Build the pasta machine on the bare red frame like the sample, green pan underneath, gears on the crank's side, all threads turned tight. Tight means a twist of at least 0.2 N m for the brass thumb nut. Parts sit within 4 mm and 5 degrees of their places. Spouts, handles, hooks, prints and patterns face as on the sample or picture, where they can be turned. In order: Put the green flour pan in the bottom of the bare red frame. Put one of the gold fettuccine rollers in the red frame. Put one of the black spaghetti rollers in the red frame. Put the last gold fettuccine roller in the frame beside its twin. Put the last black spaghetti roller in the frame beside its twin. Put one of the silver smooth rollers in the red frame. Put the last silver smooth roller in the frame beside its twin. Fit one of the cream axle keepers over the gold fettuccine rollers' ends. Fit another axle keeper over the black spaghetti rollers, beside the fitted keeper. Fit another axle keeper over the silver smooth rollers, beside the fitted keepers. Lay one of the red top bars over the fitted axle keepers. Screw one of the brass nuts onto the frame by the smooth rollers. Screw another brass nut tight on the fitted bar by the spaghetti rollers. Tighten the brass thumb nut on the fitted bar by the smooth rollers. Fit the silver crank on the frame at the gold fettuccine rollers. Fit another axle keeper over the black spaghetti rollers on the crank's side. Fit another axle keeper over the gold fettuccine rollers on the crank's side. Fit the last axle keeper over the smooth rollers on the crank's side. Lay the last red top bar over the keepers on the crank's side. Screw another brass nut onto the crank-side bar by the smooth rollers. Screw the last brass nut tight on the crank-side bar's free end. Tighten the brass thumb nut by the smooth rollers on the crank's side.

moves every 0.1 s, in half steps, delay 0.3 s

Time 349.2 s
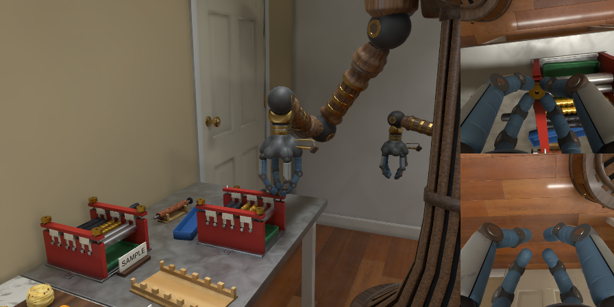C513 R698642720501600501404501473031t500475678i526500679m500526678r474500679e761581637 L535596543500600500520500402019t500519679i520501679m500480679r481500678e586563625

hold
hold
L501498498500500500500t500486493r516500491
hold
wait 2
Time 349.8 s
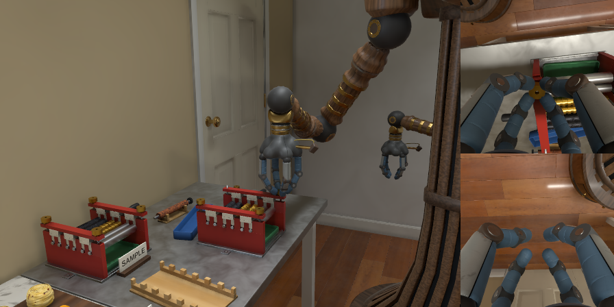C513 R699642720501600501404501473031t500475678i526500679m500526678r474500679e762581637 L535596543500600499519499402019t500519680i520501679m500480679r481500678e587563625

Lt500487493m500519490
Lt500494497i492500496m500509495r508500496
Lt500501500i500500501m501500500r499500500
Li501500500m500499500
L501500498t500501500i501500500m500499500r499500500
Lt500502500i502500499m500498500r498500500
Lt500503499i503500499m500497499r497500499
Lt500510499i509500499m500491499r491500500
Lr491500500
Lt500506500r494500501
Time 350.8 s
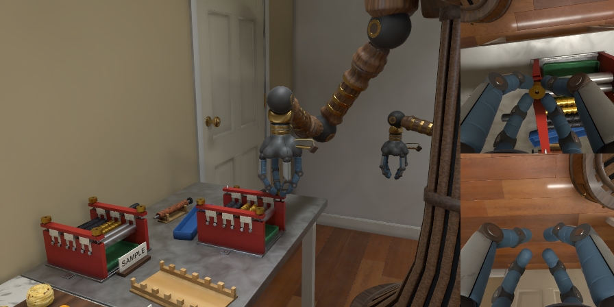C513 R699642720501600501404501473031t500475678i526500679m500526678r474500679e762580637 L535596543500600499519499402026t500523680i523501679m500477680r478500678e586563625

Li502499501
hold
hold
L501488498500498500500e485488509
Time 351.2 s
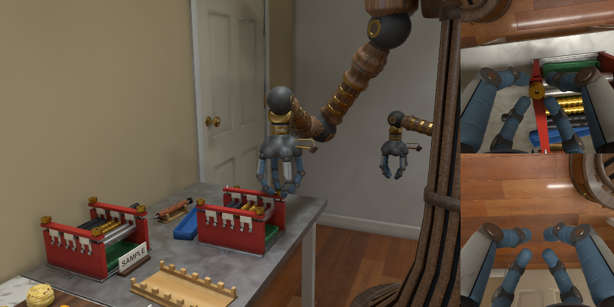C513 R699642720501600501404501473031t500475678i526500679m500526678r474500679e762580637 L535596543500600499519499402042t500531679i531500679m500469679r469500679e586563625

L503470500e468470521
L499458512502490501500e454444543
L492456529500480500500e451416568
L485474552500468500500e475410580
L478500570500456500500e512424578
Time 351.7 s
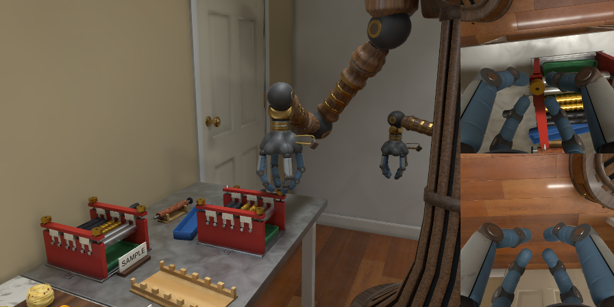C513 R699642720501600501404501473031t500475678i526500679m500526678r474500679e762581637 L535591544499600500523500403042t500531679i531500679m500469679r469500679e580556630

L475520587500444497500e538430578
L470528599500436497500e547426580
L468530605500432500500e549424574
L467532606500430500500e546426564
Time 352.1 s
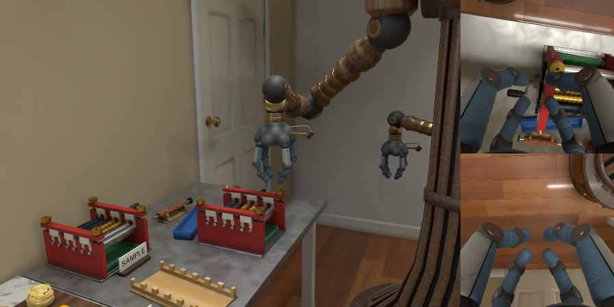C513 R699642720501600501404501473031t500475678i526500679m500526678r474500679e762580637 L530590559500600500553500415042t500531679i530500679m500469679r469500679e580539647

L468530605500430500500e542430553
L468530602500432500500e537436544
L469530600500434500500e530440536
L469530600502434501500e526444531
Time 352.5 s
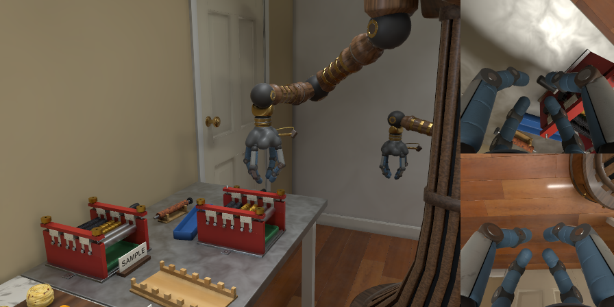C513 R699642720501600501404501473031t500475678i526500679m500526678r474500679e762580637 L523597583500600500589500454042t500531679i530500679m500469679r469500679e589523661

L469528600502434501500e519448525
L468528599500434500500e512454520
L468528599500434500500e509462515
L469530600502434501500e504466511
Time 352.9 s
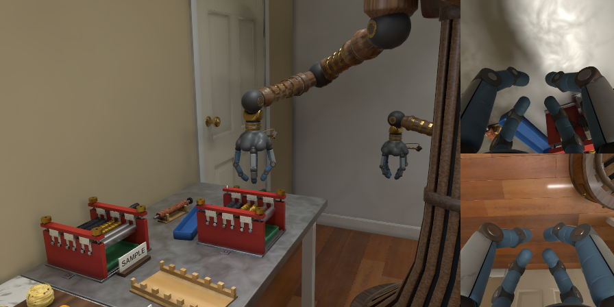C513 R699642720501600501404501473031t500475678i526500679m500526678r474500679e762580637 L516604606501600500600499503042t500531679i530500679m500469679r469500679e594510668

L469530600502434501500e499472507
L469528598502434501500e495480503
L470528593502436501500e492486501
L471526589502440501500e488492499
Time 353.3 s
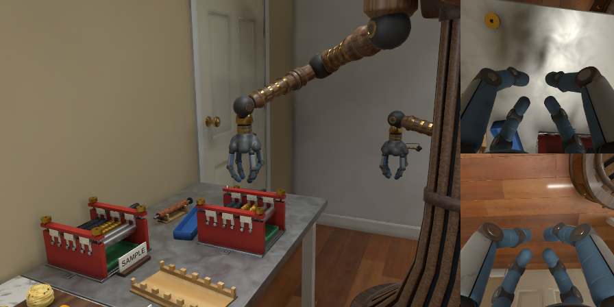C513 R699642720501600501404501473031t500475678i526500679m500526678r474500679e762580637 L508611628501600500586499551042t500531679i530500679m500469679r469500679e595502671

L475524580502446501500e485500496
L481518559502458501500e488502496
L490510535502474501500
L496504515502488501500
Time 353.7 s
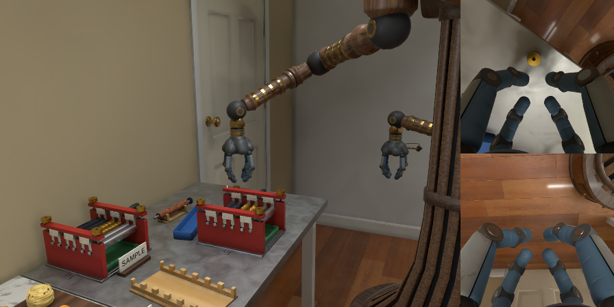C513 R699642720501600501404501473031t500475678i526500679m500526678r474500679e762580637 L502617649501600500554500584042t500531679i530500679m500469679r469500679e592500670

L499500502
hold
hold
L502512497
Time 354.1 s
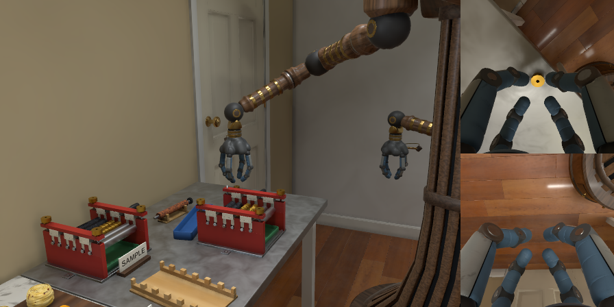C513 R699642720501600501404501473031t500475678i526500679m500526678r474500679e762580637 L500619654500600500543500590042t500531679i530500679m500469679r469500679e591500670

L502526497
L501534496
L500534497500502500500
L501528496
L501518498e495508496
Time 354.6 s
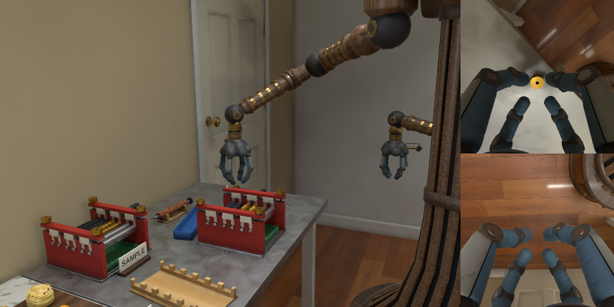C513 R699642720501600500404501473031t500475678i526500679m500526678r474500679e762580637 L501623654500600500543500590042t500531679i530500679m500469679r469500679e591504669

hold
L501500498
hold
hold
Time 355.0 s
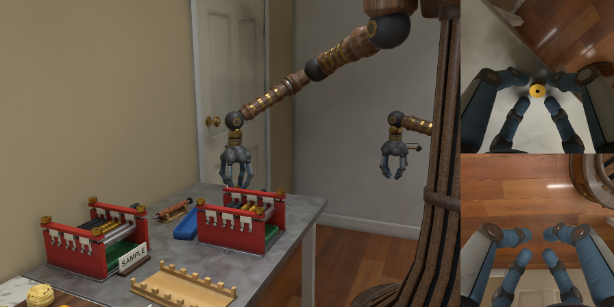C513 R699642720501600500404501473031t500475678i526500679m500526678r474500679e762580637 L501628654500600500544500590042t500531679i530500679m500469679r469500679e590506668

Lt500493500i494500500m500506500r506500500
Lt500488500i488500500m500511500r512500500
Lt500488500i488500500m500512500r512500500
Lt500496498i494500498m500505498r505500498
Lt500494496i491500495m500509495r509500495
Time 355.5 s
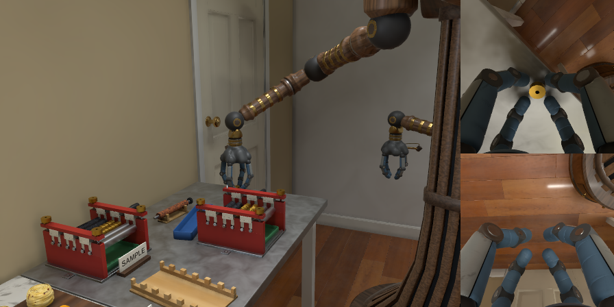C513 R699642720501600500404501473031t500475678i526500679m500526678r474500679e762580637 L501628654500600500544500590032t500525680i526500680m500474679r474500680e590506668

Lt500491495i487500493m500513493r513500493
Li487500493
Li487500493r513500494
Lt500492496m500513494
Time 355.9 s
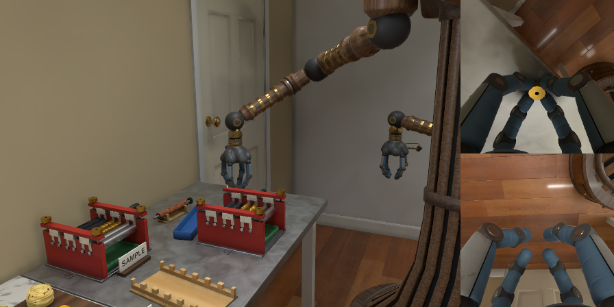C513 R699642720501600500404501473031t500475678i526500679m500526678r474500679e762580637 L501628654500600500544500590021t500520678i520500679m500479678r480500678e590506668

Li487500493r513500493
Lt500491495i486500493m499513493
Li486499493
L500490497r514501492
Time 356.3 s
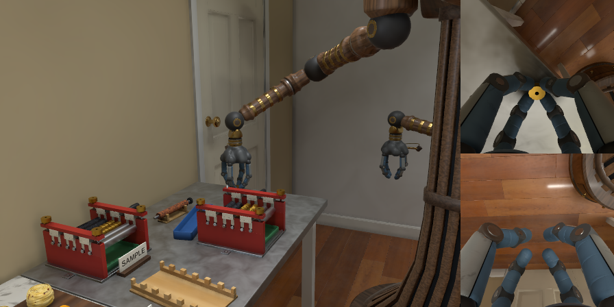C513 R699642720501600500404501473031t500475678i526500679m500526678r474500679e762580637 L501628654500600500544500590020t500519678i520500678m501480678r480500679e590506668

L500472497500498500500
L500454487500490500500
L498440468500474500500e500458510
L495440442500452500500e485456506
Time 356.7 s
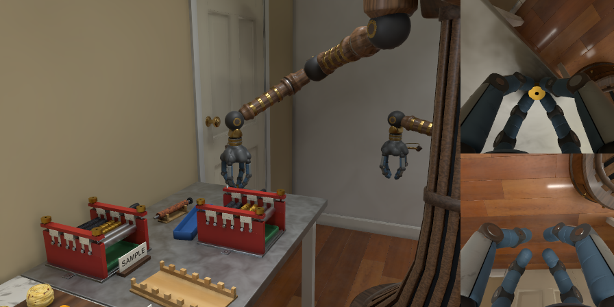C513 R699642720501600500404501473031t500475678i526500679m500526678r474500679e762580637 L501625654500600500544500590020t500519678i520500679m500480678r480500678e591505669

L492452420500430500500e468464498
L490464403500416500500e462470493
L489466397500408500500e453470488
L489466395498406499500e444468484
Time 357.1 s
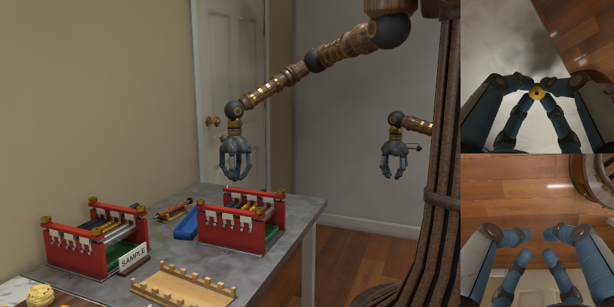C513 R699642720500600500404501473031t500475678i526500679m500526678r474500679e762580637 L500614642500600500510500600020t500519678i520500679m500480678r481500678e588496670

L490464393498408499500e444470481
L490464393500408500500e442472477
L489464395500406500500e440474473
L490464393498406499500e438474469
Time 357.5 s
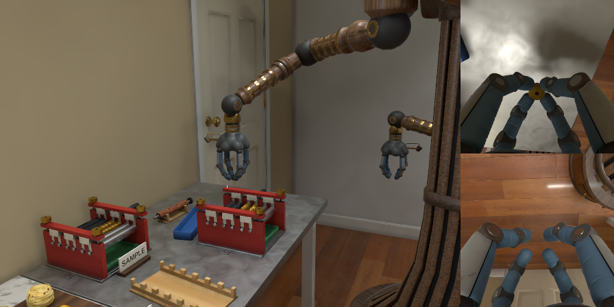C513 R699642720501600500404501473031t500475678i526500679m500526678r474500679e762581637 L497606619500600500442500582020t500519678i520500679m500480678r481500678e577488667

L490462393498406499500e434472464
L490464393500406500500e433470460
L490464393500408500500e432476454
L491464399498410499500e437480453
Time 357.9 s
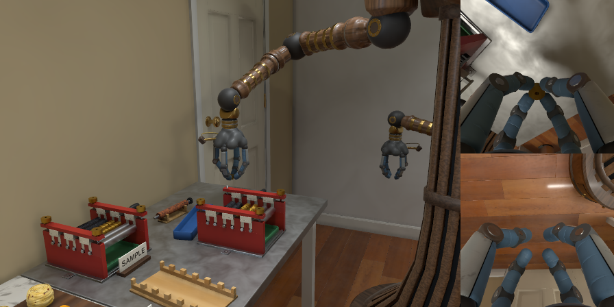C513 R699642720501600501404501473031t500475678i526500679m500526678r474500679e762580637 L495598596500600500403500522020t500519678i520500679m500480678r481500678e563481660

L491466404498414499500e442476454
L493472421500430500500
L498480445500452500500
L499488472497474500500i485499492r513501493
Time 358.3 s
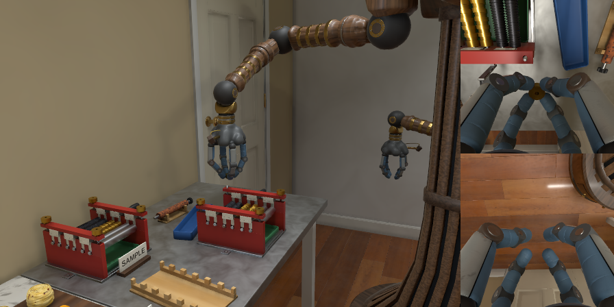C513 R699642720501600501404501473031t500475678i526500679m500526678r474500679e762580637 L493591573500600500411500454020t500519678i520500679m500480678r481500678e548475649

L500494490497490500500
L501496498
hold
hold
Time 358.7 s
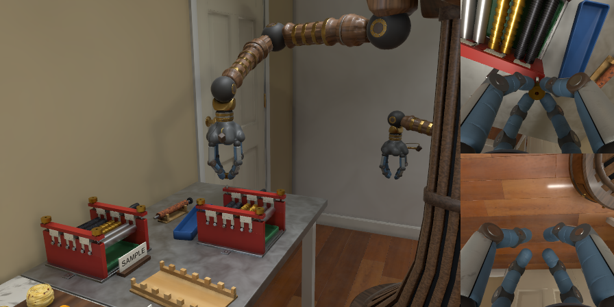C513 R698642720501600501404501473031t500475678i526500679m500526678r474500679e762580637 L492588565500600500425500434020t500519678i520500679m500480678r480500678e544474645

L503502500
L503506500
L502508501502502501500
L500510500
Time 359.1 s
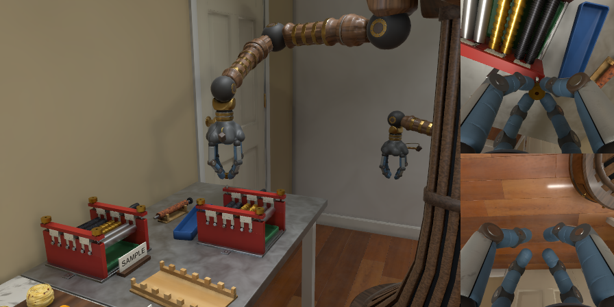C513 R698642720501600501404501473031t500475678i526500679m500526678r474500679e762580637 L492588565500600499425500434020t500519678i520500679m500480678r480500678e544475645

L501510498
L501510498
L503508500500502500500
L503508500m499514492
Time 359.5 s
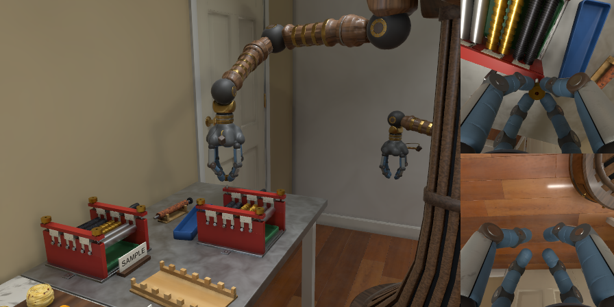C513 R698642720501600501404501473031t500475678i526500679m500526678r474500679e762580637 L492591566500600500424500435020t500519678i520500679m500480678r480500678e543476644

L503510500
L503510500e498500499
L501508498
L501508498
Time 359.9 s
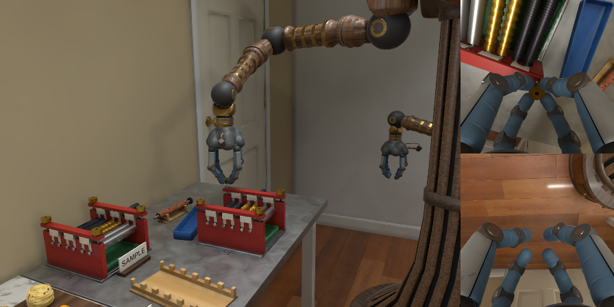C513 R699642720501600501404501473031t500475678i526500679m500526678r474500679e762580637 L492593566500600500423500436020t500519678i520500679m500480678r480500678e543478644

L501510498
L501508498
L501506498
L503504500
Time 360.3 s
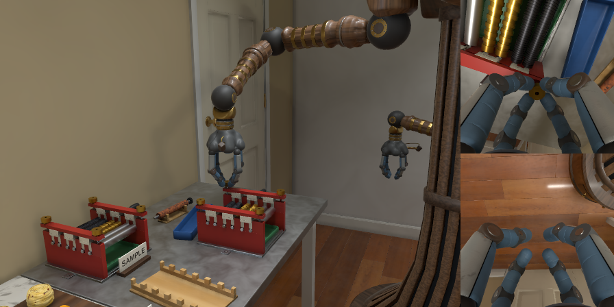C513 R699642720501600501404501473031t500475678i526500679m500526678r474500679e762580637 L492596566500600500423500436020t500519678i520500678m500480678r480500678e542479644

hold
hold
L501502498500540500500t500490495i484499491m499515492r515501492
L500498500500582500500i483499491m499516492r516501492e508520506
L502498501500596500500t500489494r516501491
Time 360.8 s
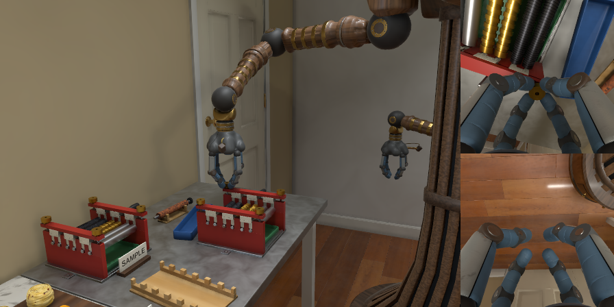C513 R699642720501600501404501473031t500475678i526500679m500526678r474500679e762580637 L492596566500600500423500436020t500519678i520500678m500480678r480500678e542479644

L502498501500596500500e509520507
L503498500500594500500
L503498500500594500500
L501498498500594500500e509526505
